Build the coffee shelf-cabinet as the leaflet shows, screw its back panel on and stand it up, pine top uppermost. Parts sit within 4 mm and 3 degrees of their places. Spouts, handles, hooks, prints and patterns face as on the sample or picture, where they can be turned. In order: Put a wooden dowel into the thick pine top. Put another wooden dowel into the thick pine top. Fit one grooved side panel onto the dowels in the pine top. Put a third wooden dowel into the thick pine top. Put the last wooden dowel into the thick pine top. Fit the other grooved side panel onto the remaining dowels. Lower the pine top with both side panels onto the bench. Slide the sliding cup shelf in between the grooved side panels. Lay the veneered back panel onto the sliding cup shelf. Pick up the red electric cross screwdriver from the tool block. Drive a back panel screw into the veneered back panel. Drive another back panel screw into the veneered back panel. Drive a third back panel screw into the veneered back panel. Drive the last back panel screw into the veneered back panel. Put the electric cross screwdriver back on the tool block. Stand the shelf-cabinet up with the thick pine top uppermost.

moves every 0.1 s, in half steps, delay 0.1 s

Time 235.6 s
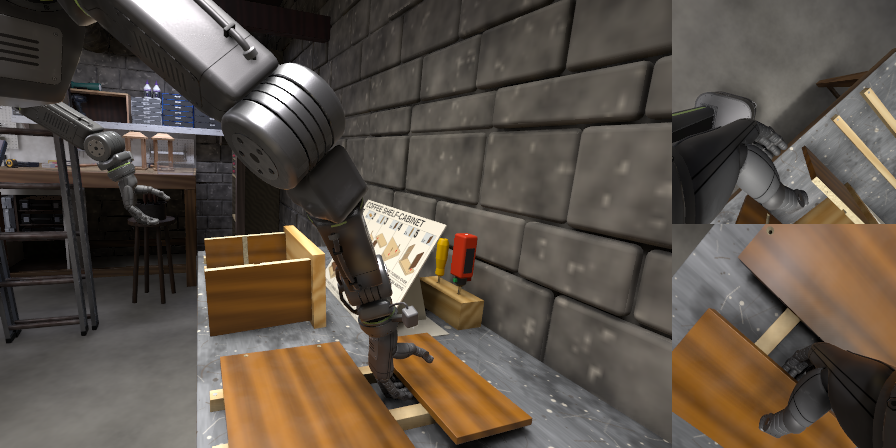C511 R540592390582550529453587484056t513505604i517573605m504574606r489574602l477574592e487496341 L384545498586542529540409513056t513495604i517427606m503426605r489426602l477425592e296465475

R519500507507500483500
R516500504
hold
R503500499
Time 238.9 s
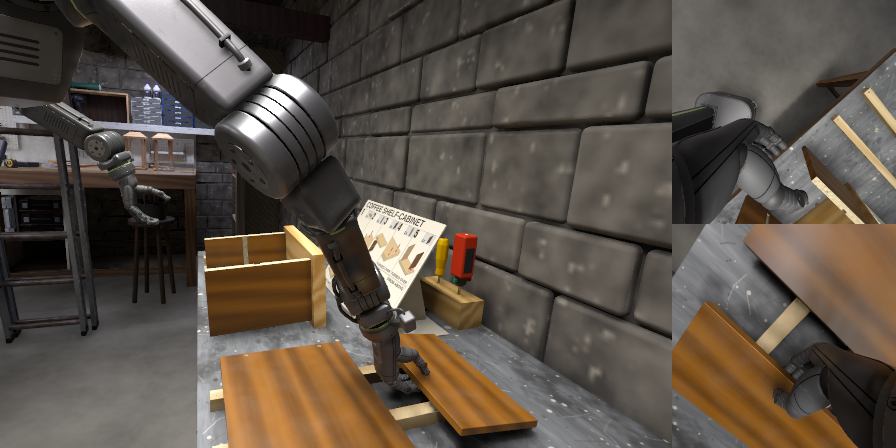C511 R543592391586541530461591487006t513535602i518554604m504553607r489556602l477571592e485498342 L384545498586542529540409513056t513495604i517427606m503426605r489426602l477425592e296465475

R498496499
R500492500
R502478501500500504500
R503460499497500510500m500485493
R504442500493500517500
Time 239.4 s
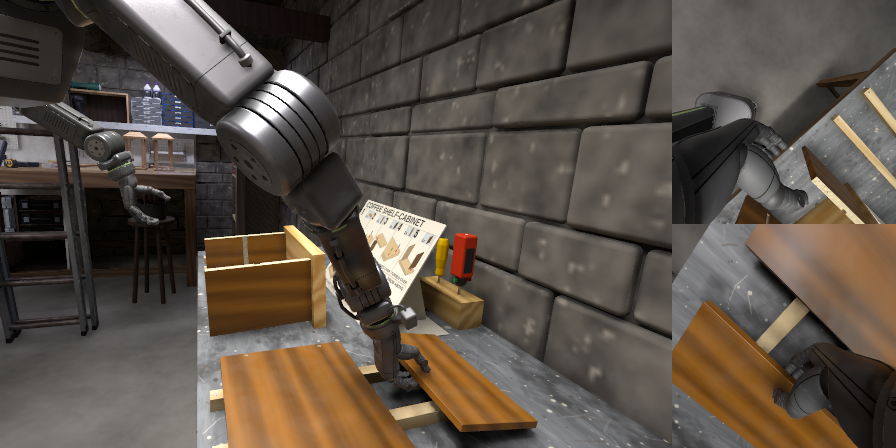C511 R543590391586542530460591486006t513535602i518554604m504553607r489556601l477571592e486498341 L384545498586542529540409513056t513495604i517427606m503426605r489426602l477425592e296465475

R506426501492500523500
R504414500491500527500t503524488m500484493r500499500
R503406499491500529500t503525487m500485493r501498500
R500400500490500531500
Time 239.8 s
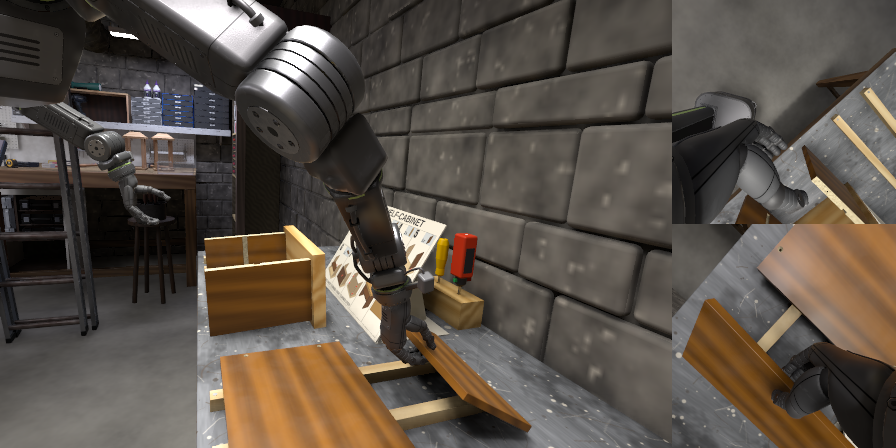C511 R544578391579555527448584482006t514533603i518553604m503551606r489554601l477571592e491489337 L384545498586542529540409513056t513495604i517427606m503426605r489426602l477425592e296465475

R498396499490500533500
R497392501490498533500t501526486m502489495r500498500e523444491
R497396501490498533500
R498408499492500528500
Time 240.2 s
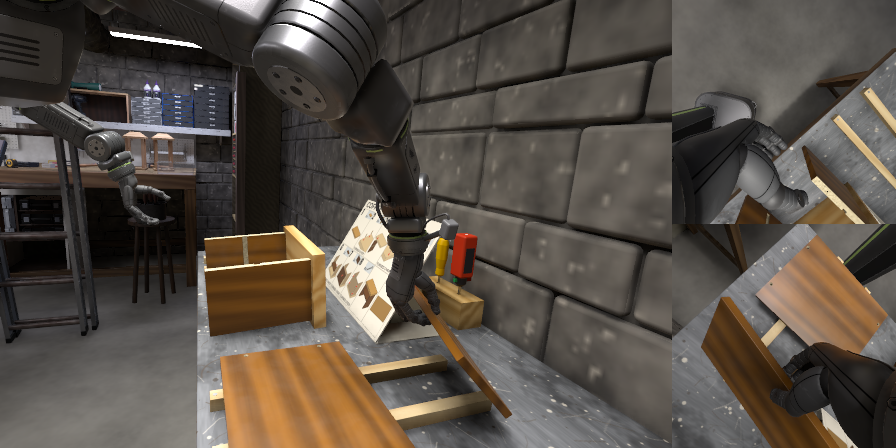C511 R543562391567571524433571477006t516533603i517553604m503550605r490552601l477571592e495479334 L384545498586542529540409513056t513495604i517427606m503426605r489426602l477425592e296465475

R498428499493500521500t499525486m501488495r500498500
R498454499495500513500
hold
Rr500498500
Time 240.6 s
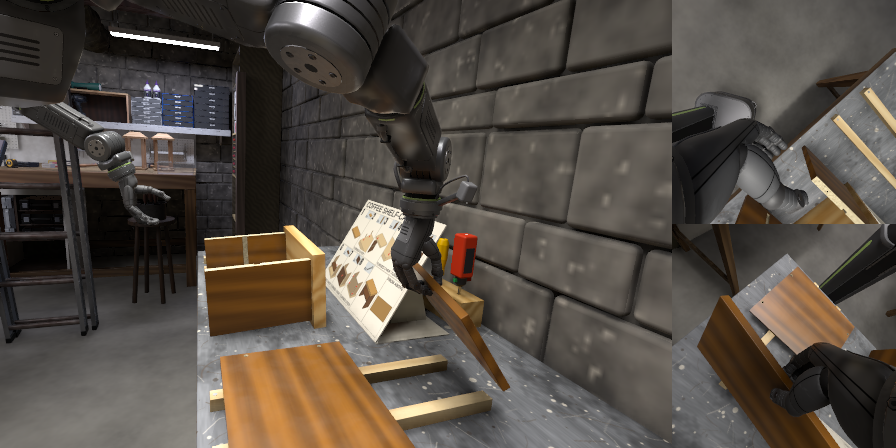C511 R543551391557580521425561474006t515534603i517553604m503551606r490550601l477571592e497473334 L384545498586542529540409513056t513495604i517427606m503426605r489426602l477425592e296465475

hold
hold
R480490492
R458484485
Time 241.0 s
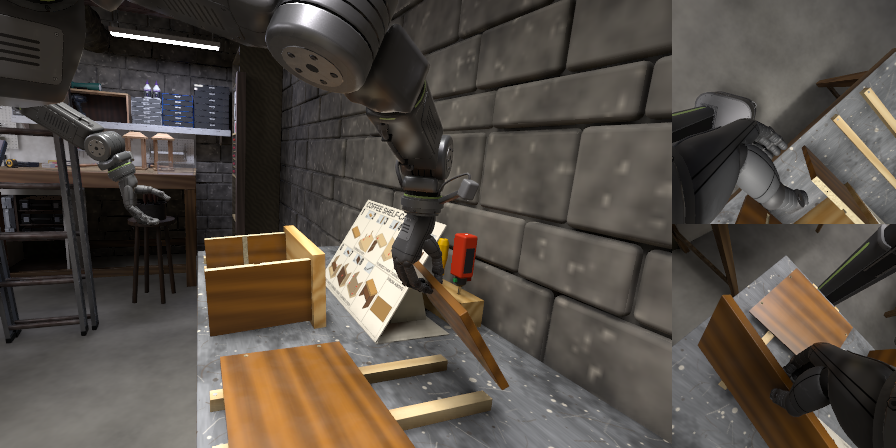C511 R543550391557580520424560474006t516533603i517553604m503550606r490549601l477571592e497473334 L384545498586542529540409513056t513495604i517427606m503426605r489426602l477425592e296465475

R438478481501496498500t498525486i500489496r500498500
R431474482500488500500
R439476491502472501500
R455480504503458504500
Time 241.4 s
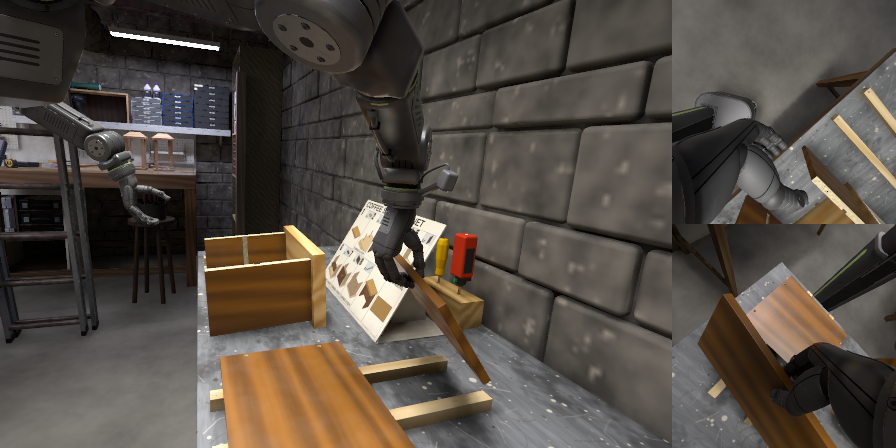C511 R533547388556580523426560471006t515534603i518553604m503550606r490549602l477571592e496470327 L384545498586542529540409513056t513495604i517427606m503426605r489426602l477425592e296465475

R468480515504446505500
R474480520503442504500t497525485r500497499
R472476524504440502500
R469474524503442499500
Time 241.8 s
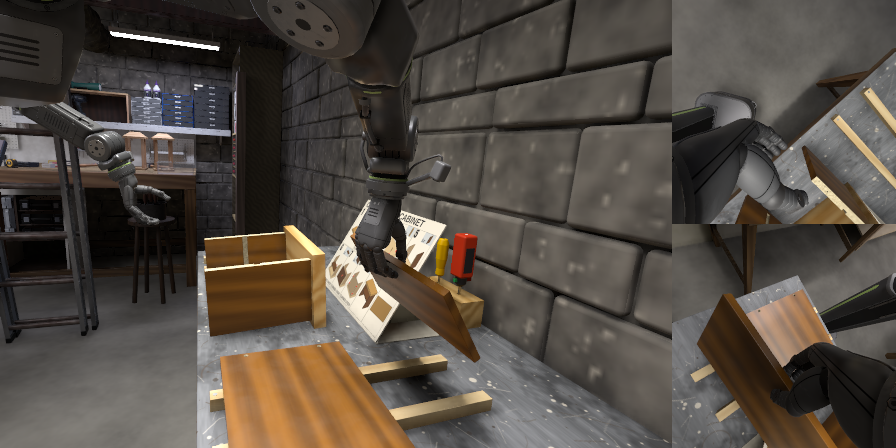C511 R527544391544580540437560450006t515533603i518553604m503550606r490548602l477571592e496468324 L384545498586542529540409513056t513495604i517427606m503426605r489426602l477425592e296465475

R464470526503442499500
R463468528504440497500
R461468531504440497500
R458466532502440496500
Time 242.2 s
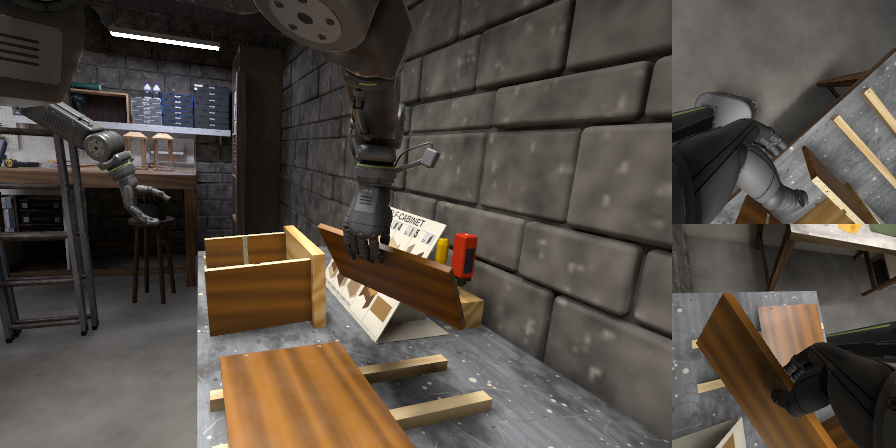C511 R521539396528579554458561432006t515533603i518553604m503550606r490548602l477571592e496467324 L384545498586542529540409513056t513495604i517427606m503426605r489426602l477425592e296465475

R455466535501442494500
R454464537501442494500
R451464538502442492500e509488518
R450464539500440491500e510486523
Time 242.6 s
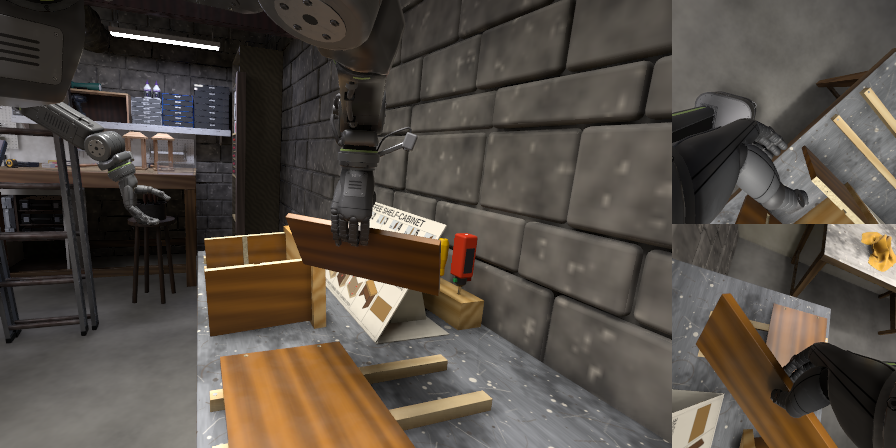C511 R513534403510579561486562423006t515533603i518553604m503550606r490548602l477571592e497466325 L384545498586542529540409513056t513495604i517427606m503426605r489426602l477425592e296465475

R449464541499442488500e514476530
R448464543499442488500e514478534
R445464545499442488500t496526485m501488494e515472540
R444464547498442487500e515472549
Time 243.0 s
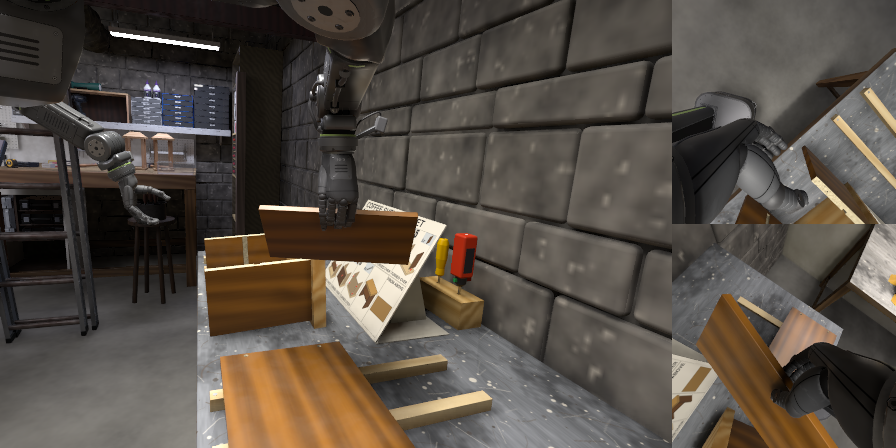C511 R504528411493579561518561423006t515533603i518553604m503550606r490548602l477571592e499463329 L384545498586542529540409513056t513495604i517427606m503426605r489426602l477425592e296465475

R443464549496442487500e516468556
R442466551497442485500e514464564
R441468553497444485500e512458572
R440470554498444483500e509452577
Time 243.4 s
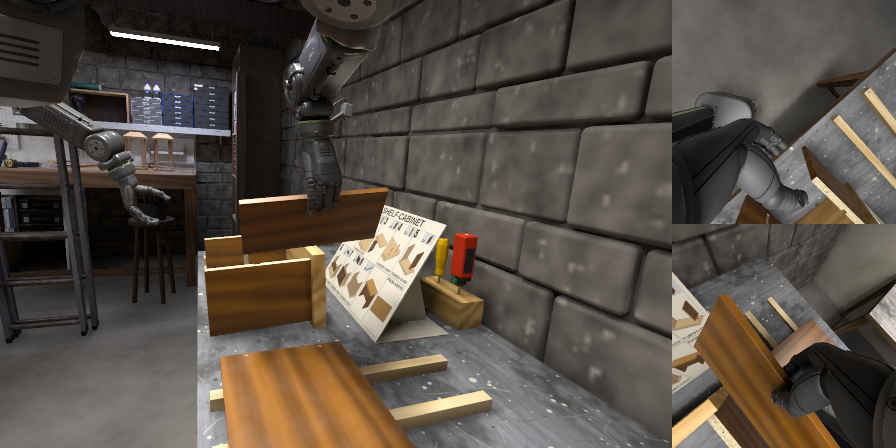C511 R494523419480582554549556433006t514533603i518553604m504551606r489549602l477571592e501458338 L384545498586542529540409513056t513495604i517427606m503426605r489426602l477425592e296465475

R439472556496444482500e505450586 Le504502502
R438474558494444481500e499446592
R439478561492446480500e492440602
R438480562491446477500e482434612
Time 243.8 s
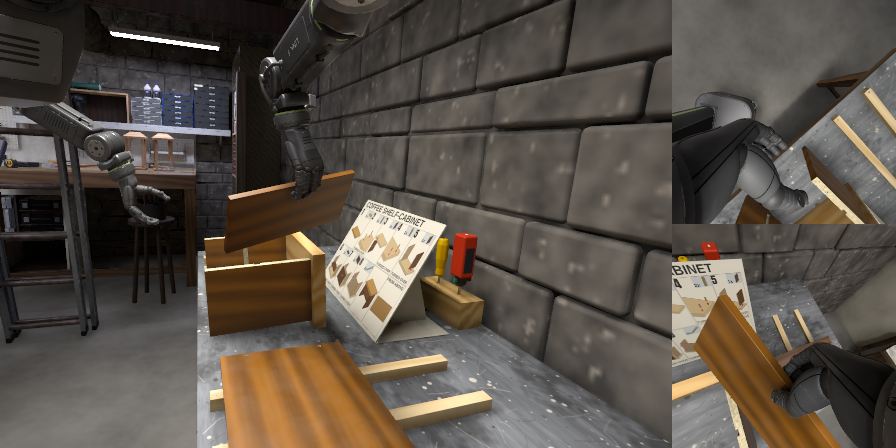C511 R483519429472586543574548453006t514533603i518553604m504551606r489549602l477571592e502449352 L384545498586542529540409514056t513495604i517427606m503426605r489426602l477425592e296465475

R439482565492446476500e471432616
R439486565492446476500e454428623
R438490567491448475500e447438619
R438492567489450474500e443466613
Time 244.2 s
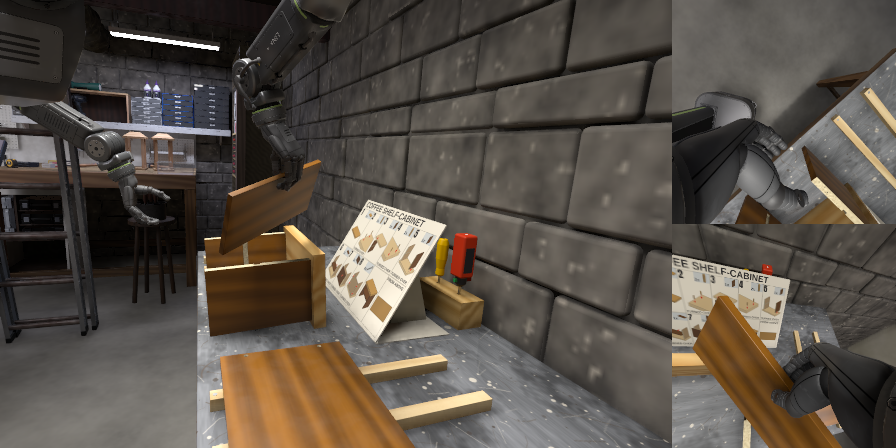C511 R472517441473592529591534478006t514533603i518553604m504551606r489549602l477571592e498438372 L384545498586542529540409514056t513495604i517427606m503426605r489426602l477425592e296464475

R438496571488450471500e443490605
R440502572488450471500e438504601
R440508575489450469500i499490497r501496499e430506599
R440514577489452469500
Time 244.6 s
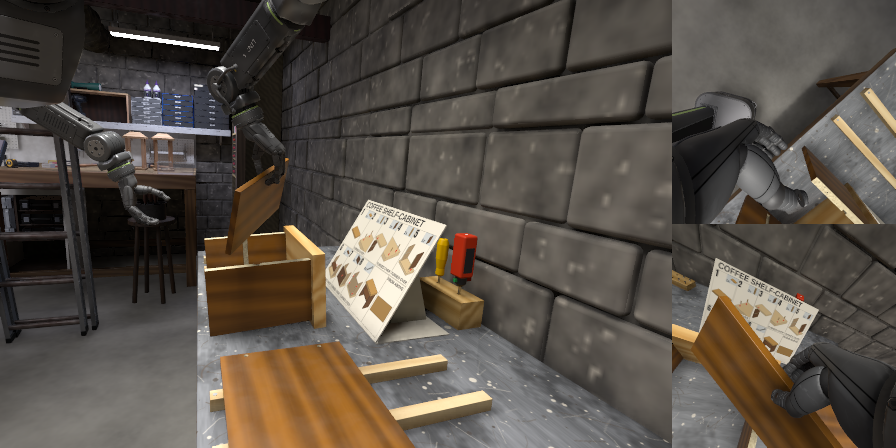C511 R462517453483597515599516505006t514533603i518553604m504551606r489549602l477571592e488433391 L384545498586542529540409514056t513495604i517427606m503426605r489426602l477425592e296465475

R440520579487454468500
R442524580485454468500
R446528578486456466500e417544576
R450530573488460467500e426560563
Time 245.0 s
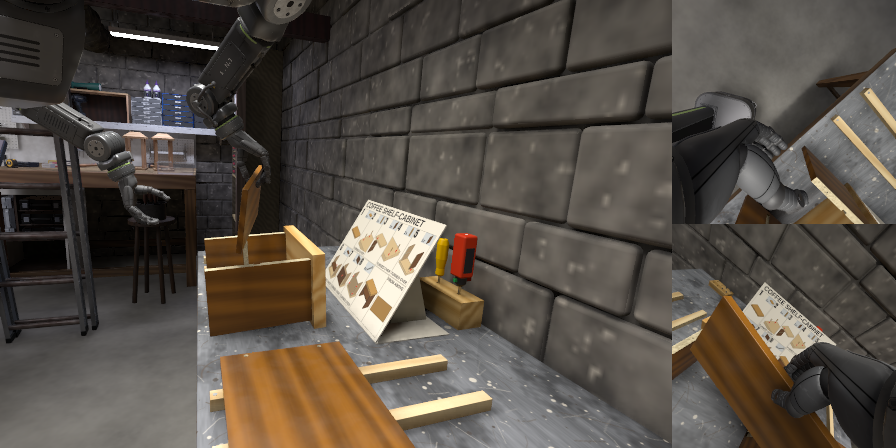C511 R452521467500600503595499532006t514534603i517554604m504551606r490549602l477571592e474436408 L384545498586542529540409514056t513495604i517427606m503426605r489426602l477425592e296465475

R462526559492468473500
R472520544494476481500
R485510524497486489500
hold
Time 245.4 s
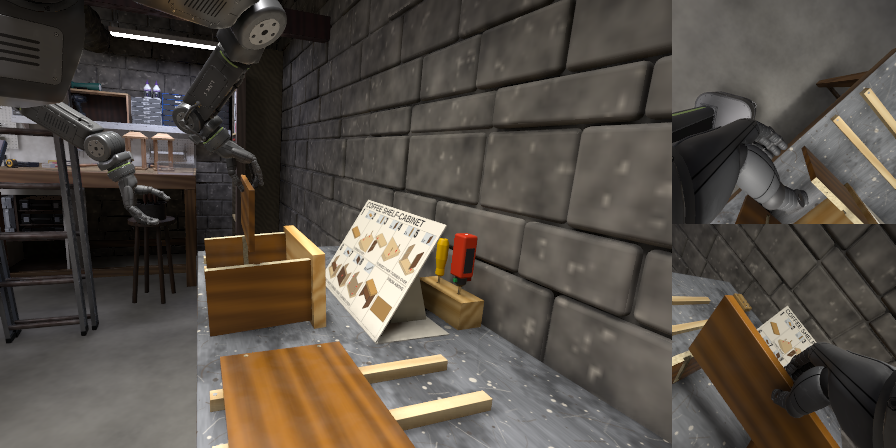C511 R446526478515599499586487549006t514534603i517554604m504551606r490549602l477571592e462444417 L384545499586542529540409514056t513495604i517427606m503426605r489426602l477425592e296465475

hold
hold
hold
hold
R500498496
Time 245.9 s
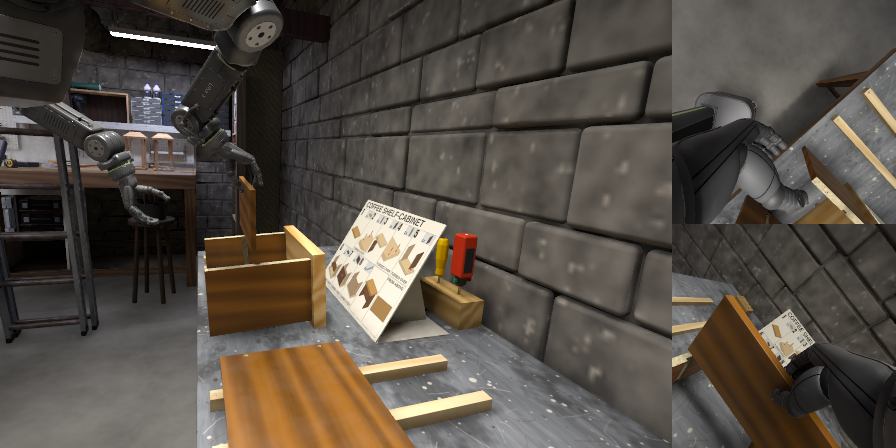C511 R446526479516599499585487551006t514534603i517554604m504551606r490549602l477571592e460445418 L384545498586542529540409514056t513495604i517427606m503426605r489426602l477425592e296465475

R503498495
hold
hold
Rt495526485i501489497r500495498
hold
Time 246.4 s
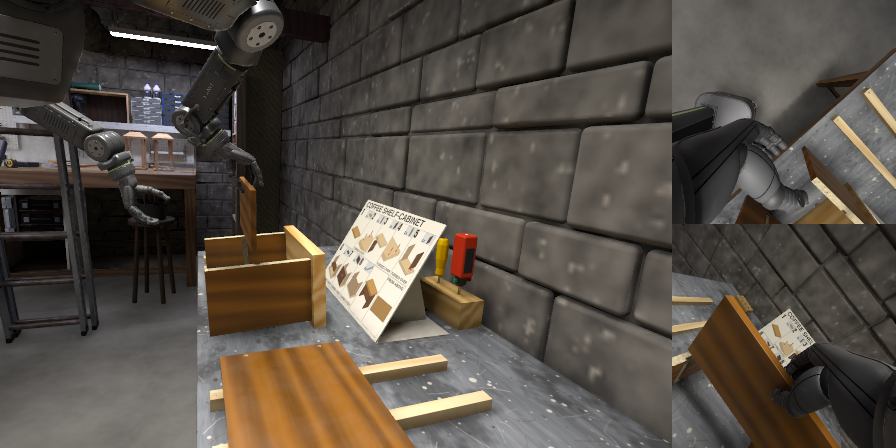C511 R446526478516599499585487551006t514534603i517554604m504551606r490549602l477571592e461445418 L384545498586542529540409514056t513495604i517427606m503426605r489426602l477425592e296465475

hold
R499504493503500495500t495525486i500490497
R499510488504500493500
R500518487505498494500t495523487i499491497
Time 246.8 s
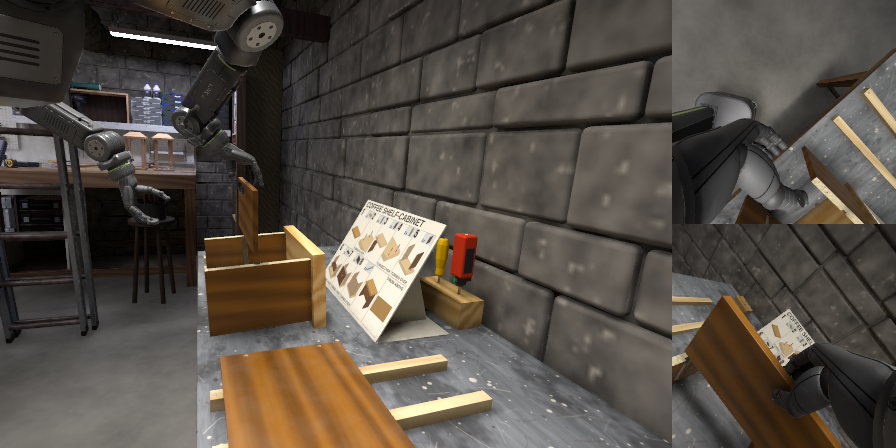C511 R446527478518598499585485551006t513534603i518554605m504551606r489549602l477571592e461445418 L384545498586542529540409514056t513495604i517427606m503426605r489426602l477425592e296465475

R501520489506498497500
R502514492
R501506494
Rt495524486
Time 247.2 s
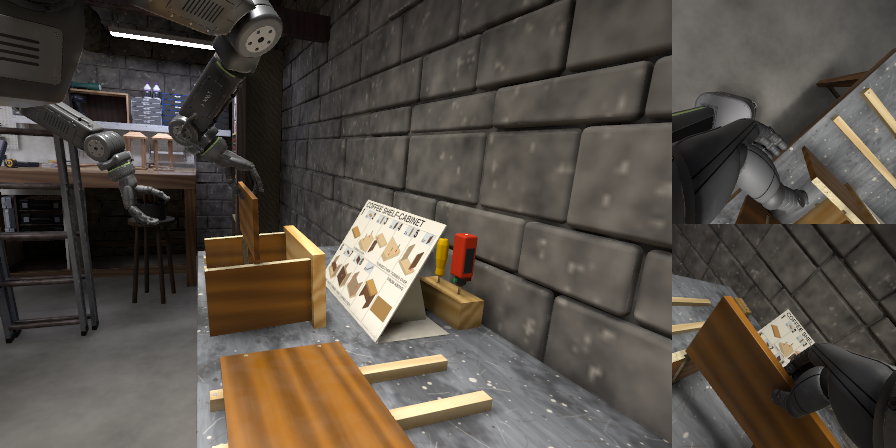C511 R446530477520598502584482551006t513534603i517554605m504551606r489549602l477571592e460447418 L384545498586542529540409514056t513495604i517427606m503426605r489426602l477425592e296465475

hold
hold
R501498498502502501500
R503498499502504501500
R503498499502504501500
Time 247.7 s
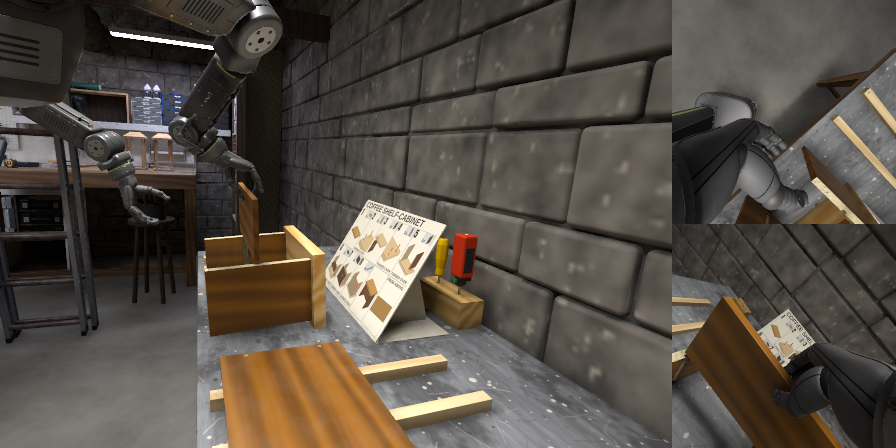C511 R446530477520598503584482550006t513534603i517554605m504551606r489549602l477571592e460447418 L384545498586542529540409514056t513495604i517427606m503426605r489426602l477425592e296465475

hold
R499496497
hold
hold
hold
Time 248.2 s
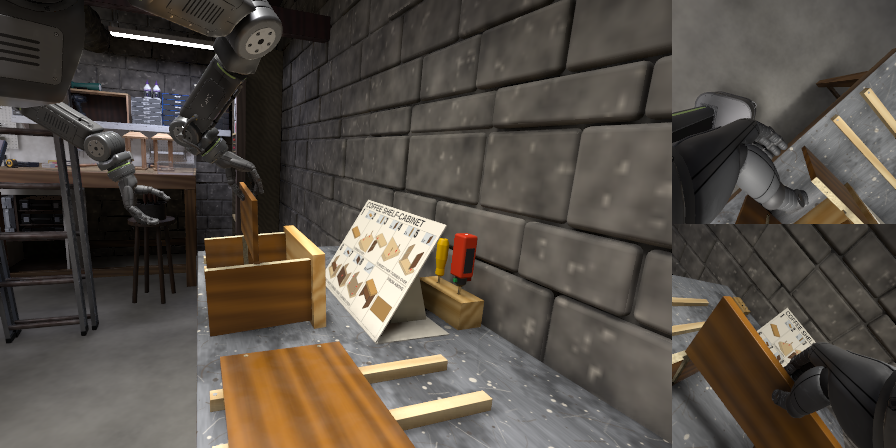C511 R447531477519598503585482549006t513534603i517554605m504551606r489549602l477571592e460448418 L384545498586542529540409514056t513495604i517427606m503426605r489426602l477425592e296465475

hold
R499496497
hold
Rr501494497
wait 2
R498498495503500499500
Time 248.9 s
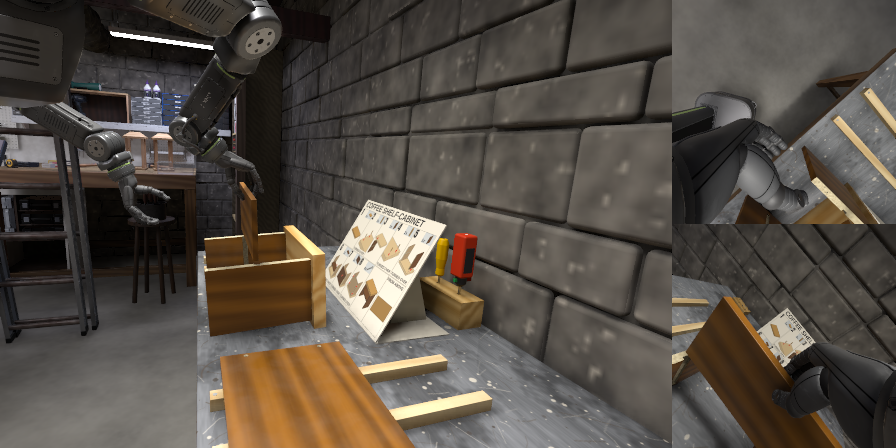C511 R447530478519598503585482549006t513534603i517554605m504551606r490549602l477571592e460448419 L384545498586542529540409514056t513495604i517427606m503426605r489426602l477425592e296465475

R497500494504500497500t496525486r501495498
hold
R498502495
R500502496
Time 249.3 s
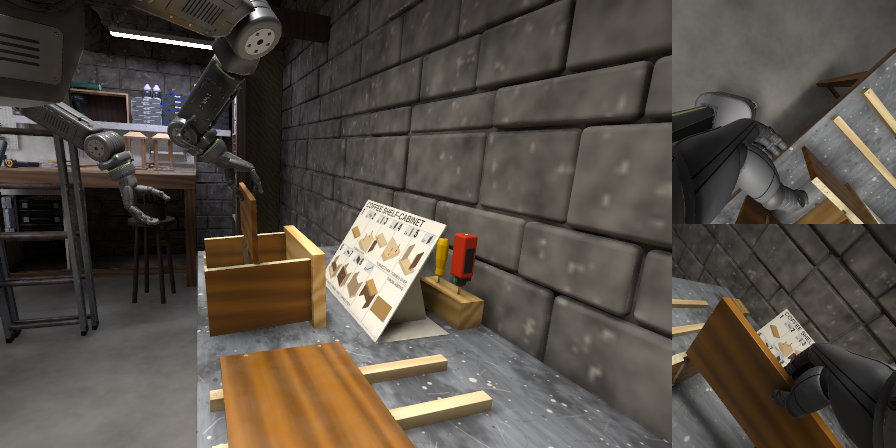C511 R446531477520598504585480549006t513534603i517554605m504551606r490549602l477571592e460448419 L384545498586542529540409514056t513495604i517427606m503426605r489426602l477425592e296465475

R502504496
R502504496
R501506498
R501508498
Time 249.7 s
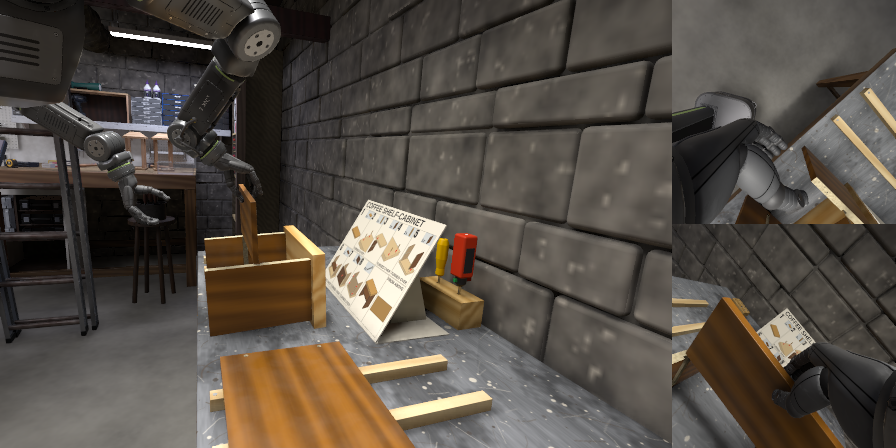C511 R446532477520598504585480549006t513534603i517554605m504551606r490549602l477571592e459449419 L384545498586542529540409514056t513495604i517427606m503426605r489426602l477425592e296465475

R499510497
R500506496
hold
hold
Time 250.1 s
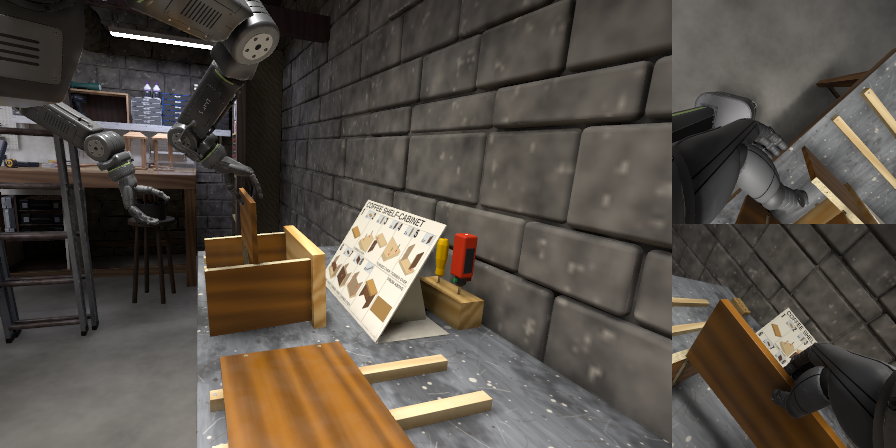C511 R446534478520598504585480549006t513534603i517554605m504551606r490549602l477571592e459450419 L384545499586542529540409514056t513495604i517427606m503426605r489426602l477425592e296465475

hold
R501490494
R501484494
R501484494
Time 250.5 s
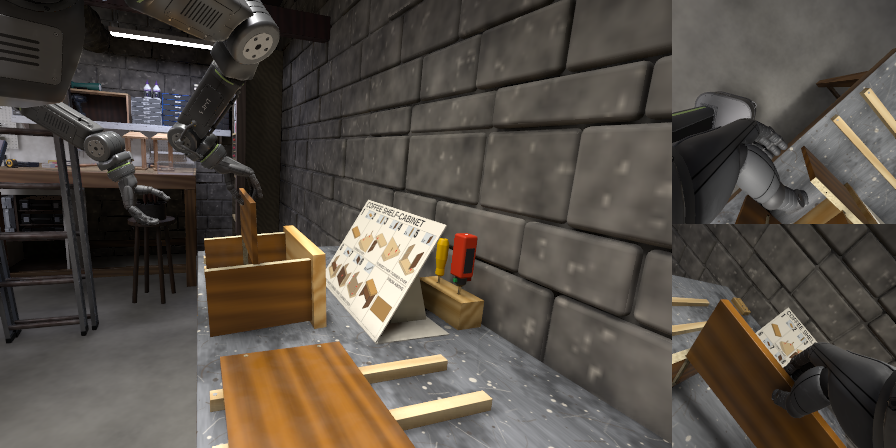C511 R446533477520598504585480549006t513534603i517554605m504551606r490549602l477571592e459450419 L384545498586542529540409514056t513495604i517427606m503426605r489426602l477425592e296465475

hold
R499494497
hold
hold
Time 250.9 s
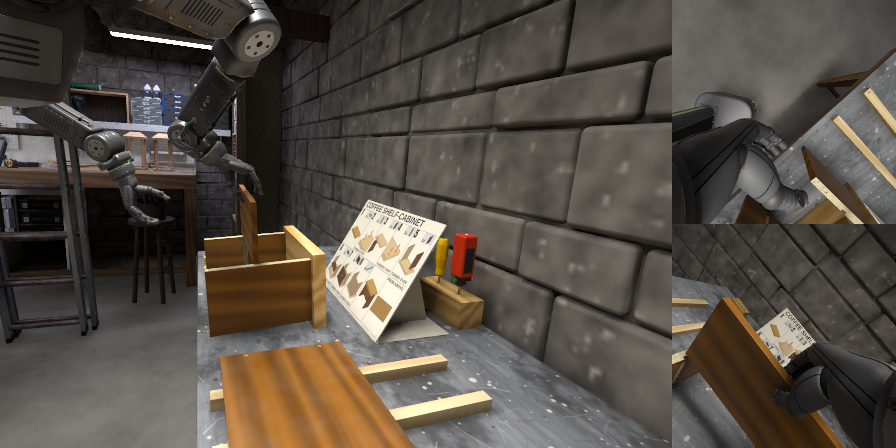C511 R446532477520598504585480549006t513534603i517554605m504551606r490549602l477571592e459449419 L384545498586542529540409514056t513495604i517427606m503426605r489426602l477425592e296465475

hold
R500496496
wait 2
R499492497
R499488497
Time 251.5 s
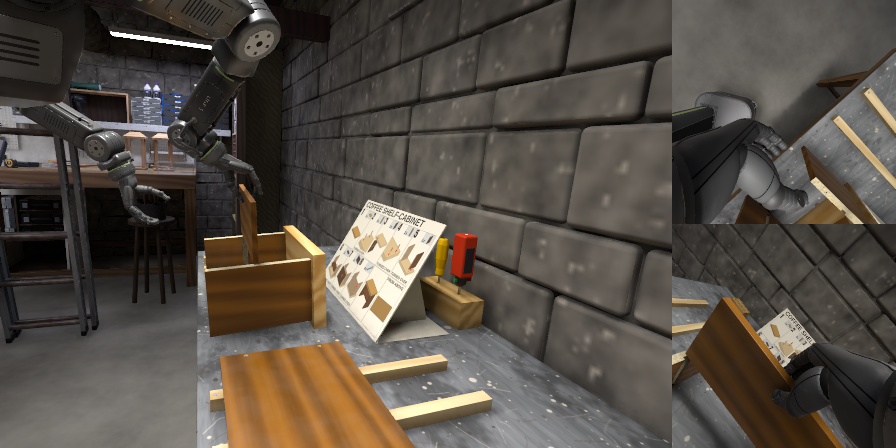C511 R446532477520598504585480549006t513534603i517554605m504551606r490549602l477571592e459449419 L384545498586542529540409514056t513495604i517427606m503426605r489426602l477425592e296465475

R499488497
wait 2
R500496496
Ri501490497r500496498
hold
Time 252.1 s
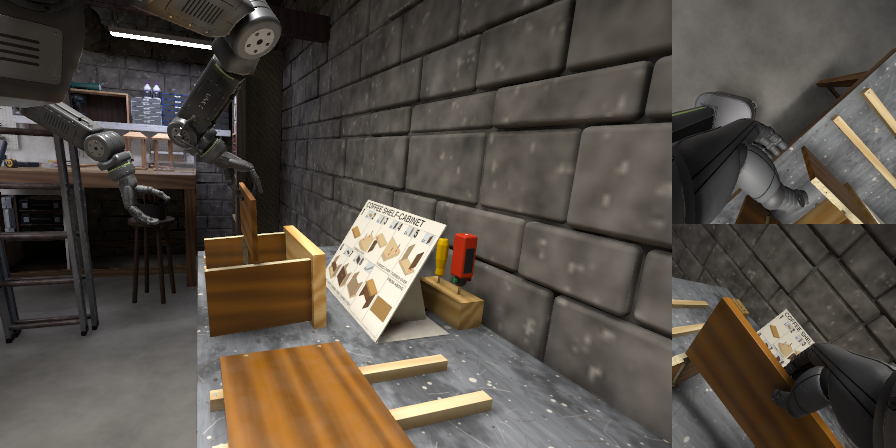C511 R446531477520598504585480549006t513534603i517554605m504551606r490549602l477571592e459448419 L384545498586542529540409514056t513495604i517427606m503426605r489426602l477425592e296465475

hold
R501498494503500499500i500492497
R501500494504500500500
R501500494
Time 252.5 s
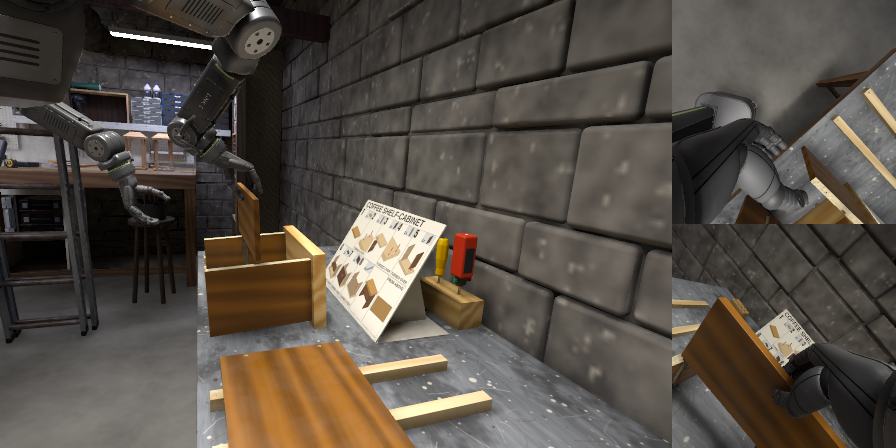C511 R446531477520598505585480549006t513534603i519554605m504551606r490550602l477571592e460448419 L384545498586542529540409514056t513495604i517427606m503426605r489426602l477425592e296465475

R500500496
R500502496t497525485i499491497m500486493r501495498
R500504496
R500506496
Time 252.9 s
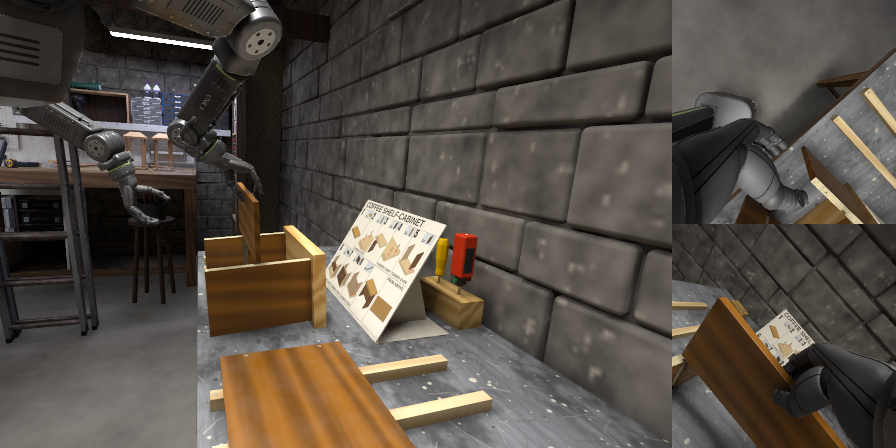C511 R446531477520598506585479548006t513534603i518554605m504551606r490550602l477571592e460448419 L384545498586542529540409514056t513495604i517427606m503426605r489426602l477425592e296465475

R502506496
R502508496
R501508498
R499506497
